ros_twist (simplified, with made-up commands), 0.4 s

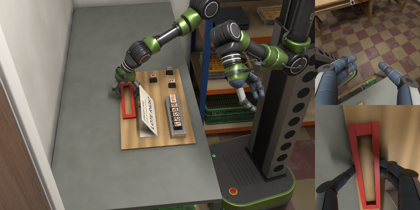R 651 -108 26, 0 1 -100, -99 17 0, 53, tips 0 -35 146, 12 35 147, -12 35 147. L 319 390 321, -49 39 -78, 67 74 -5, 50, tips 0 34 145, 12 -33 147, -12 -32 147. Base. Camera 864 1147 1116, -20 -71 -68, -96 29 -2

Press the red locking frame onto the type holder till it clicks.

right_twist: {linear: {x: -0.007, y: 0.008, z: 0.146}, angular: {x: -0.01, y: -0.02, z: 0.00}}
right_gripper: {position: 0.034}
right_thumb: {thumb_x: 0.000, thumb_y: 0.082, thumb_z: -0.042}
right_index: {index_x: 0.000, index_y: -0.071, index_z: -0.026}
right_middle: {middle_x: 0.000, middle_y: -0.071, middle_z: -0.026}
left_twist: {linear: {x: 0.001, y: -0.001, z: 0.000}, angular: {x: 0.00, y: 0.00, z: 0.00}}
left_gripper: {position: 0.050}
left_thumb: {thumb_x: 0.000, thumb_y: 0.000, thumb_z: 0.000}
left_index: {index_x: 0.000, index_y: 0.000, index_z: 0.000}
left_middle: {middle_x: 0.000, middle_y: 0.000, middle_z: 0.000}
cmd_vel: {linear: {x: 0.000, y: 0.000}, angular: {z: 0.000}}
